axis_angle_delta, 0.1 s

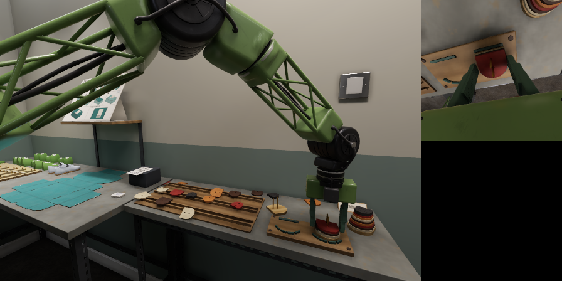R 1006 -256 35, 1 1 -100, 50 -86 0, 59. Base. Camera 460 -479 357, 56 81 -14, 82 -57 -2

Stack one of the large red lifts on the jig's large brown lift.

position: 0.0 0.0 0.6; rotation: 0.89 0.45 0.05 0.2; gripper: 6.9
base: 0.0 0.0 0.0
